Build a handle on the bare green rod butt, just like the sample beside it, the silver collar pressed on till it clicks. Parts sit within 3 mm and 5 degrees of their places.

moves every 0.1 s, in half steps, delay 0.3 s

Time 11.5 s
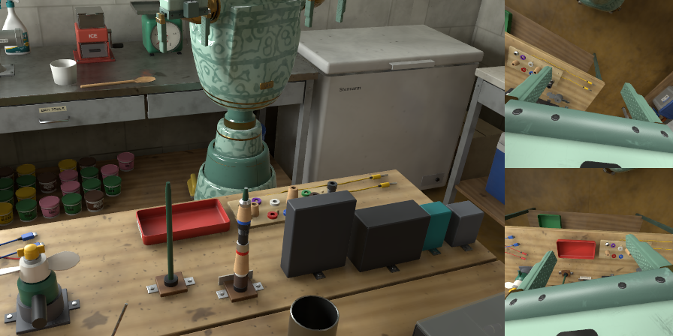C530 R464609588500600500581500559110e419547644 L560603639500600500581500558110e601558698

hold
B500498501
B499493504
B498486509
R496500500 B497478513
B497471516
B497466520
B496461523
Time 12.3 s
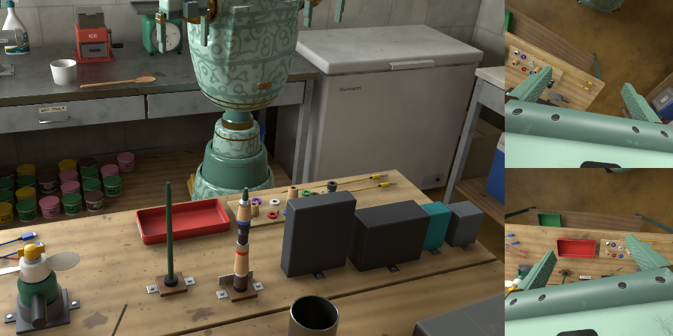C530 R464609586500600500580500560110e418547642 L558603638500600500580500560110e599558698

B495457525
L498498502 B495454527
B496453528
B495452528
B495453528
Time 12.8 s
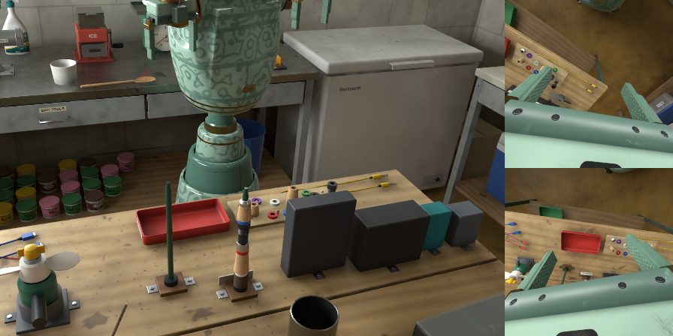C530 R458609573500600500575500566110e409547626 L548603632500600500575500566110e584558696

B496456526
B496458524
B496462522
B496469518
B497475515
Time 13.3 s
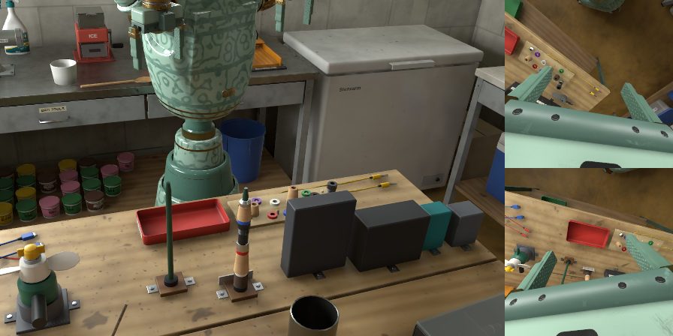C530 R452609556500600500568500574110e398547604 L536603624500600500569500573110e566558691

B498481511
B499489507
hold
hold
hold
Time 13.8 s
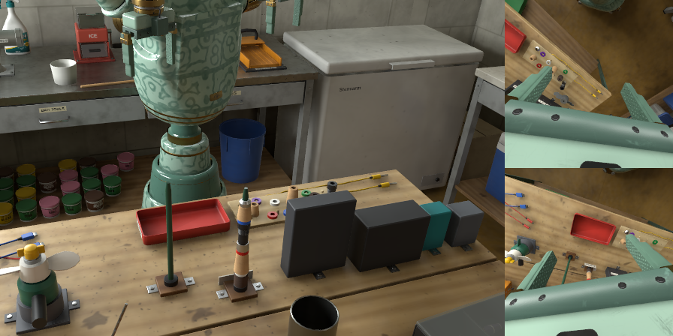C530 R450609546500600500564500577110e393547590 L529603619500600500564500577110e555558687

hold
hold
hold
R496502498500498498500
R489506489498496496500
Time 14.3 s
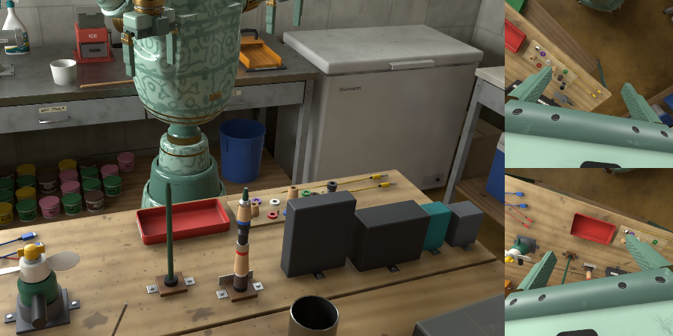C530 R450609546500600500563500577110e392547589 L530603619500600500564500577110e554558687

R479514477499494490500e474522494
R470526464497490486500e462534492
R465540456495484484500e453550487
R463554452493478482500e447566483
R467570448491472479500e447580479
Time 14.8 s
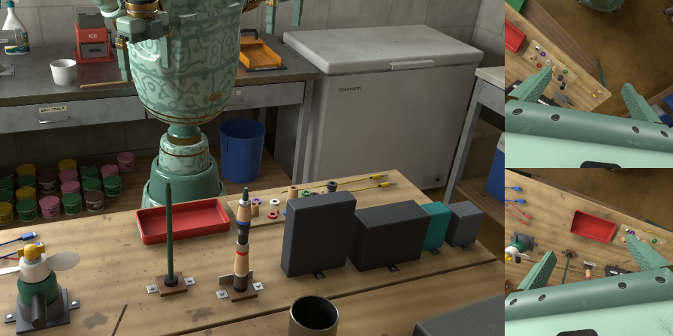C530 R447611543505600500561497579110e389549588 L530603619500600500564500577110e554558687

R479588449489466479500e452594473
R497606452485456479500
R523620459483448479500
R554630469479438481500e499624454
R588630480473428484500e521624449
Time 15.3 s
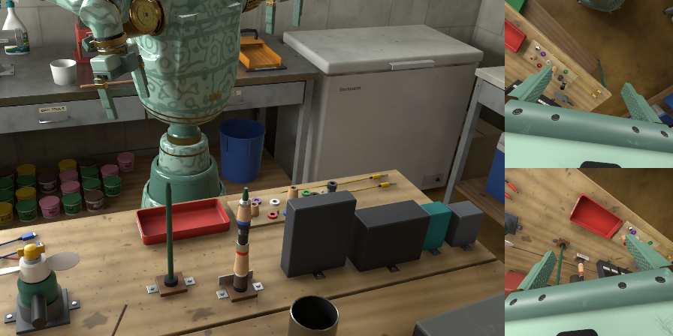C530 R440630530523597497538494592110e377568583 L529603619500600500564500577110e554558687

R623622494465420486500e548618445
R652612510459410487500e570610442
R675592525451402489500e594586444
R694562539441396490500e614562447
R693540551434396494500e623542454
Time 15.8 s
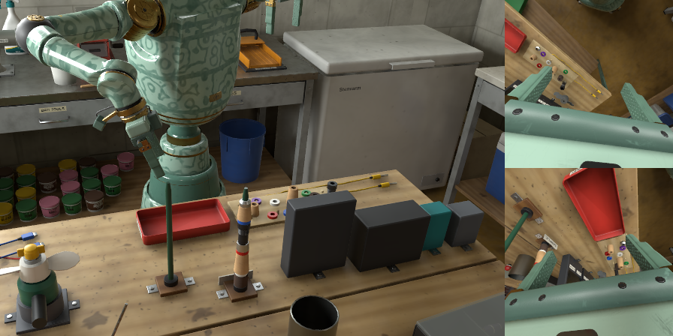C530 R462662525541591497476514596110e379599570 L529603619500600500564500577110e554558687

R691520558430394495500e631520462
R682498564424394495500e632498470
R668480567420398497500e632478480
R648470568420404499500e619466492
R630462565422410499500e610456499
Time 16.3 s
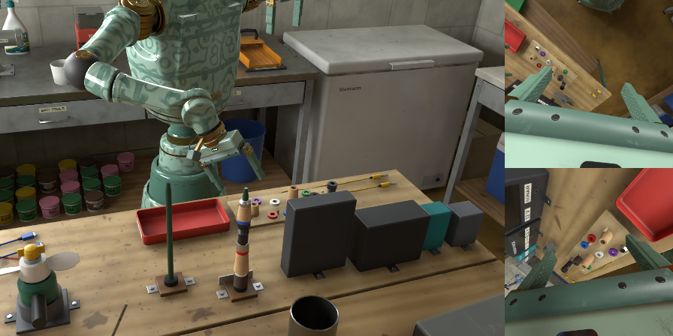C530 R511675537552585492417552518110e409615558 L530603619500600500564500577110e554558687

R609462557428420499500e594454506
R589464548434430502500e577454511
R570464541442442502500e565454514
R552470533454454501500e547462513
R536478524466466500500e537470512
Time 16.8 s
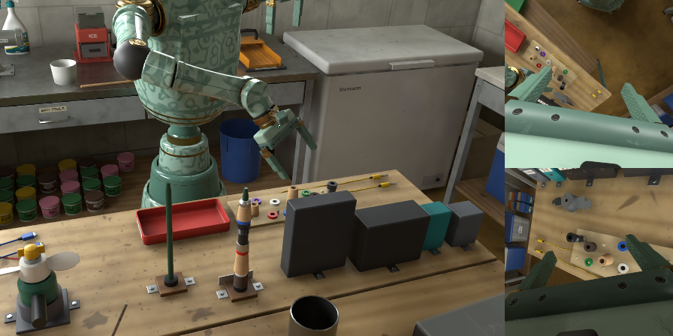C530 R545667553562576483443530424110e439606556 L530603619500600500564500577110e554558687

R521488513478480501500
R508492505
R500498502498498500500
hold
hold
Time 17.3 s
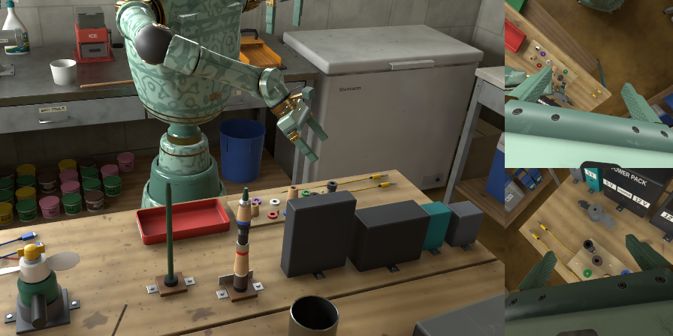C530 R556661559568571479471500404110e451597559 L530603619500600500564500577110e554558687

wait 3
R498498500
hold
hold
R500510502498500500460
R502524500498500500460
R504542500498500500460
R506554500498500500468
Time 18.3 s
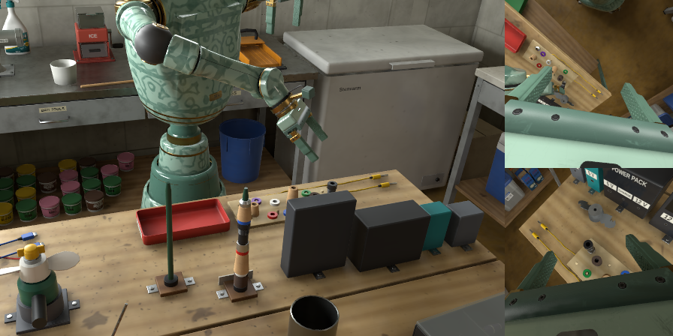C530 R556661559568571480471500404110e451597559 L530603619500600500564500577110e554558687

R506574500
R504586498
R502592498
R502586500
R500564500
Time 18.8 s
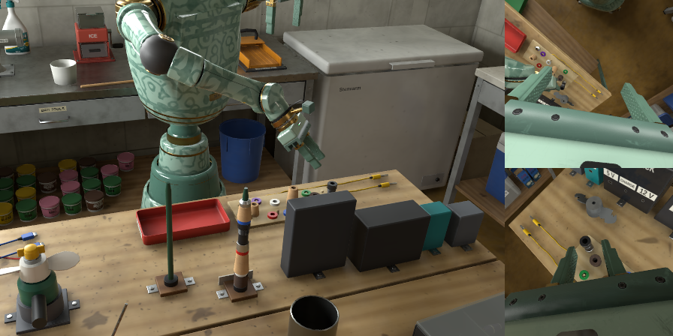C530 R557673559568570479471499404040e454605560 L530603619500600500564500577110e554558687

R500540500
R498518500
hold
hold
hold
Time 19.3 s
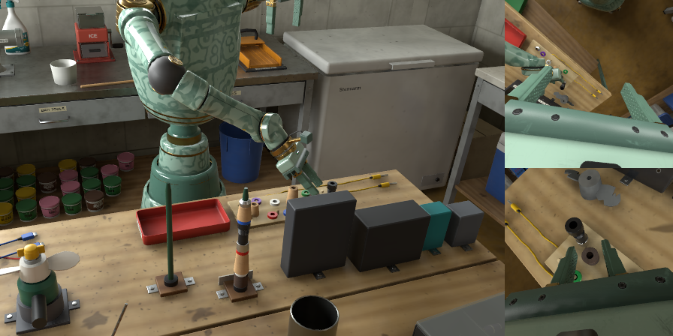C530 R558692559568570479471499404040e457618563 L530603619500600500564500577110e554558687

R502510504
R502520506
R502524504
R500520500
R498514500
hold
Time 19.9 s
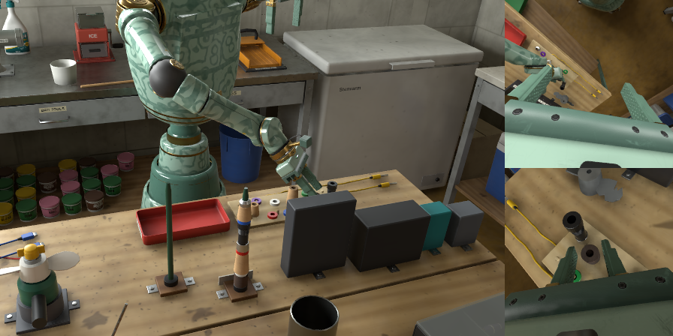C530 R558695560568570479472499404040e458620564 L530603619500600500564500577110e554558687

R500498502
R500498502500502502460
hold
R500498500500500500500
hold
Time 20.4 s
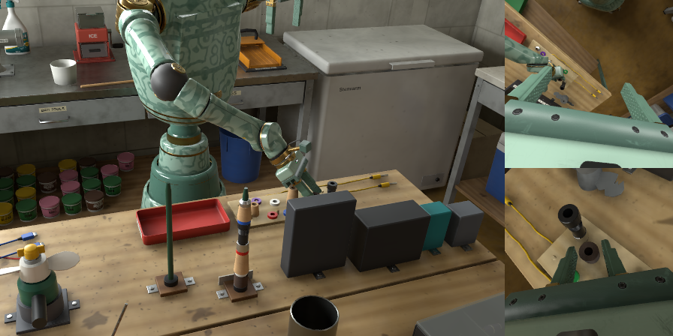C530 R558698560568570479471499404040e458622565 L530603619500600500564500577110e554558687

hold
hold
R500486500
R498466500
R492438493500506500500
R483422483500514500500
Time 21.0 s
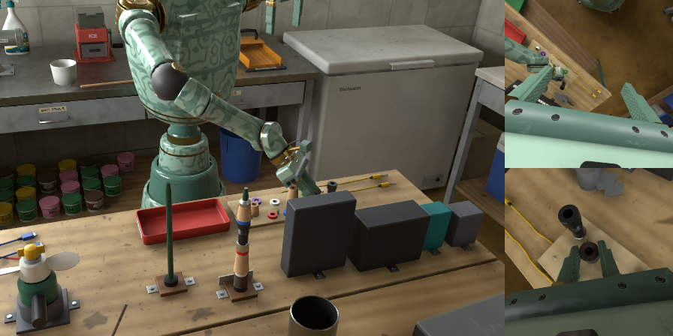C530 R558698560568571479471499404029e459622565 L530603619500600500564500577110e554558687

R470420468500524500500
R459430455500532500500
R455440451500536500500
R455442449500536500500
R455442449500536502500
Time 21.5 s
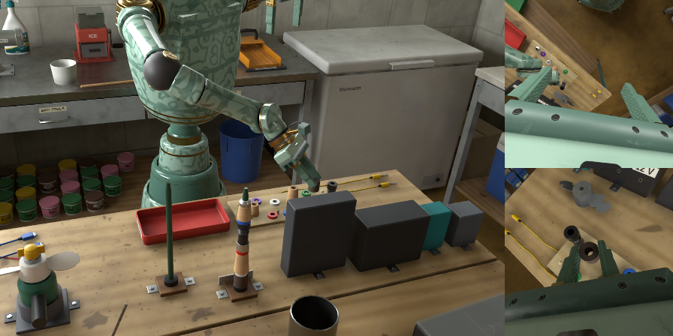C530 R555683556565570472462499407029e454613561 L530603619500600500564500577110e554558687

R453442449500538502500
R453440449500538500500
R453442447500538500500
R453442449500538500500
R453442449500538500500
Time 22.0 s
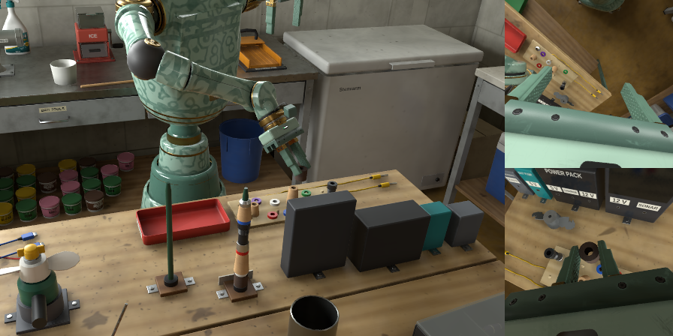C530 R543668542553570453435499424029e446605557 L530603619500600500564500577110e554558687

R455440449500538500500
R453440449500538502500e496462502
R453444451500538502500
R453444449500538500500
R451446449500538500500
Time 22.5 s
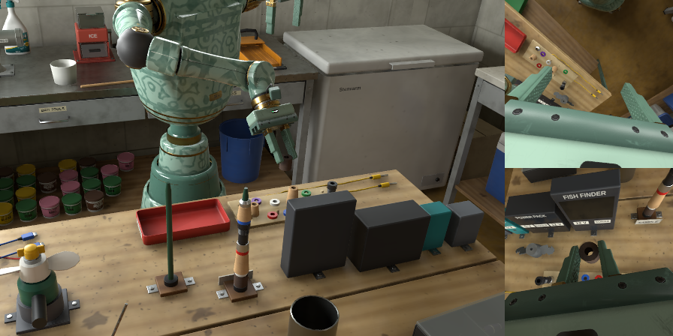C530 R531653529535570438413500450029e441598556 L530603619500600500564500577110e554558687

R451448449500536500500
R451452449500536502500
R451456447500538502500
R449458447498538500500
R447464446498538500500
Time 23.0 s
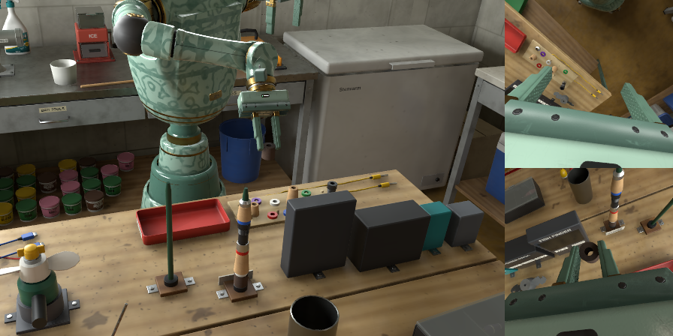C530 R519639515513570430402500481028e439591557 L530603619500600500564500577110e554558687

R447470444500536500500
R447476444500536500500
R447484444500536500500
R451492449500532502500
R462498461498524502500
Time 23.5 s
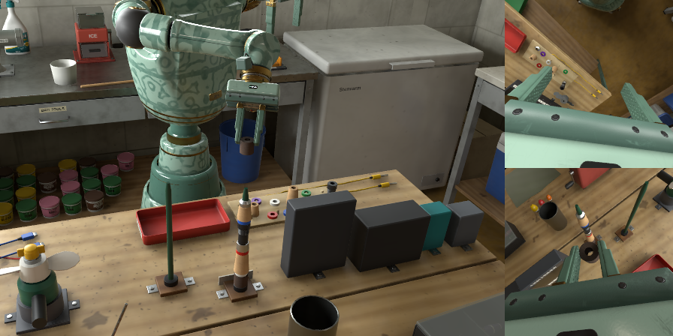C530 R506629501489570430401499515028e441587558 L530603619500600500564500577110e554558687

R475500476498514500500
R487500489498508500500
hold
hold
hold
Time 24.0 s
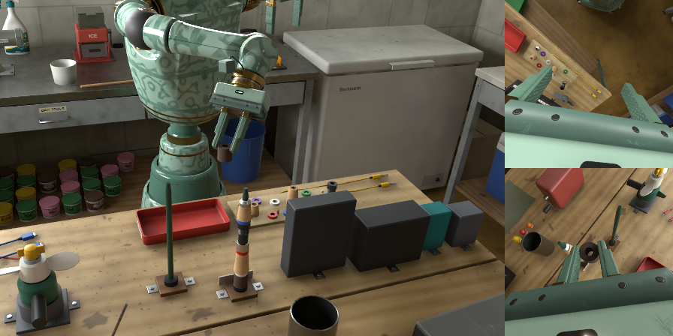C530 R495627489472570434408499539028e446588559 L530603619500600500564500577110e554558687

hold
R488498495
R473500486e480496495
R452500475e462498492
R432500466e451498489
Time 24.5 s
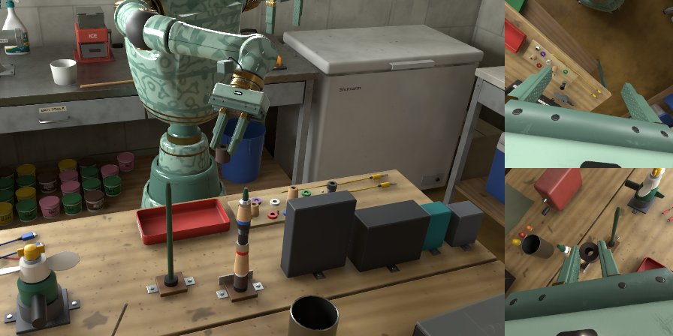C530 R495627488471570434408499540028e446588559 L530603619500600500564500577110e554558687

R420500459
R420502459
R430506463
R442512470
R461526481
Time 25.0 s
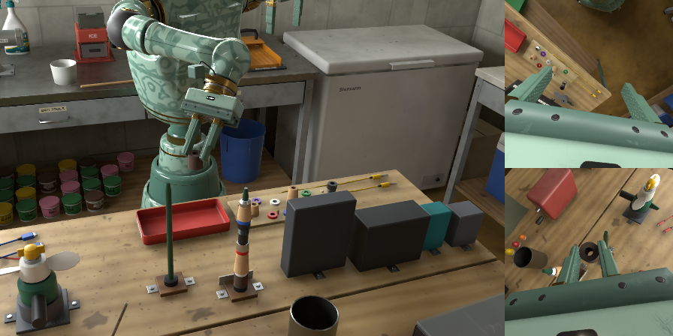C530 R479627480471570435408499540028e436588557 L530603619500600500564500577110e554558687

R482538493
R496548498
R500556500
R500572500
R500588500
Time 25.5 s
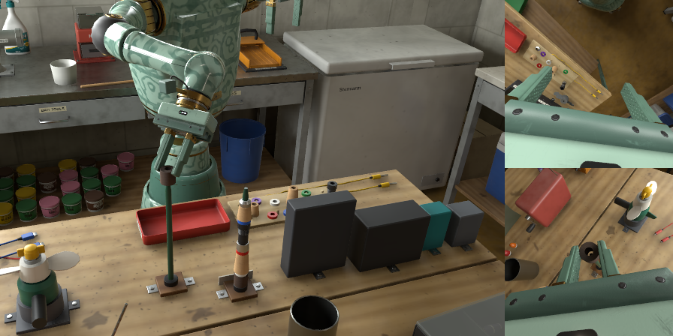C530 R469634474471570435408499540028e428592556 L530603619500600500564500577110e554558687

R500600500e514534499
R500604502
R500604502500500500500
R500606500
R500604500
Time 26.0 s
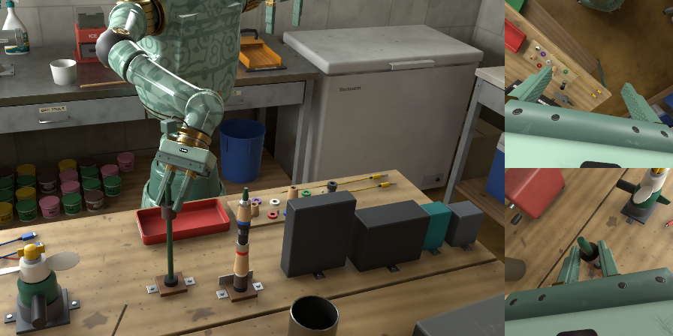C530 R469656474471570435408499540028e429600555 L529603619500600500564500577110e554558687

R500602502
R500594502
R500582502
R500554500
R500534502500500500514
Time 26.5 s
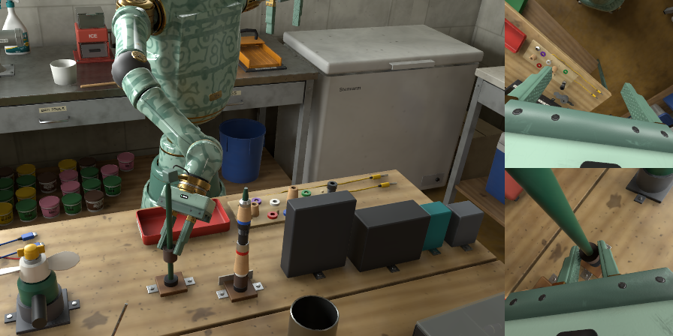C530 R469684474471570435408499540028e437613556 L530603619500600500564500577110e554558687

R500514502
hold
hold
hold
hold
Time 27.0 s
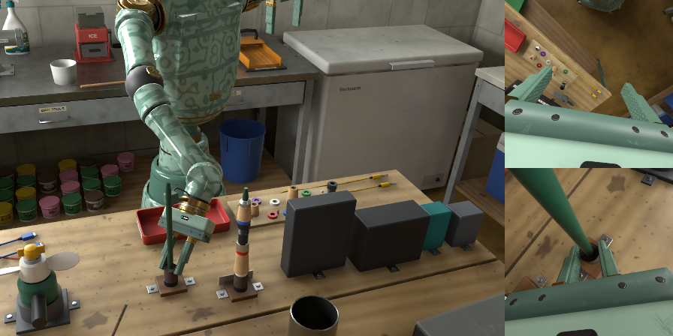C530 R469695474471570435408499540028e444623560 L530603619500600500564500577110e554558687

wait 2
R503494510
R510488525e483474489
R523478550e471456486
R534468570500498500500
R543464581500492500500
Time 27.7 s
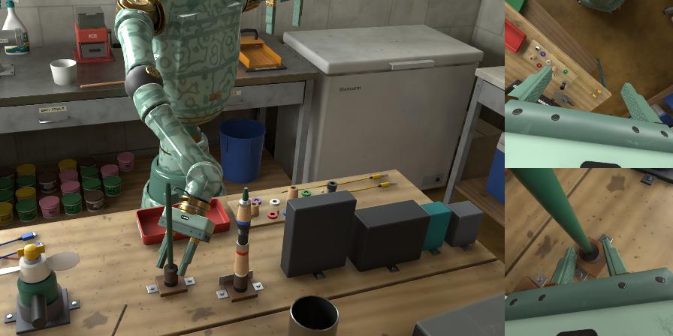C530 R470694475471570435408499540042e443622559 L530603619500600500564500577110e554558687

R553464584500486500497
R561468582500482500500
R565470582500478500500
R567476582500474502500
R569478583500474502500e516482501
